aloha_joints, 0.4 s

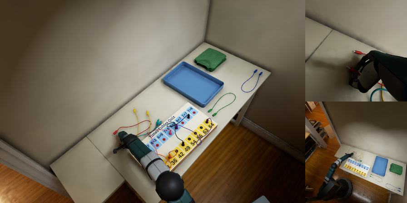R joints 83 52 72 17 17, 178 -720 -2, 18 -2 -98, -11 -99 0, 2, tips 18 35 105, 19 59 106, 6 43 72. Torso joints 486. Base. Camera 185 -127 1098, -23 -57 -79, -88 46 -8
[1.442, 0.913, 1.252, 0.305, 0.301, 0.02, 0.018, 0.035, 0.105, 0.019, 0.059, 0.106, 0.006, 0.043, 0.072, 0.486, 0.000, 0.000, 0.000]

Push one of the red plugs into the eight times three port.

[1.451, 0.879, 1.373, 0.136, 0.615, 0.06, 0.017, 0.032, 0.106, 0.018, 0.062, 0.108, 0.006, 0.044, 0.073, 0.486, 0.000, 0.000, 0.000]
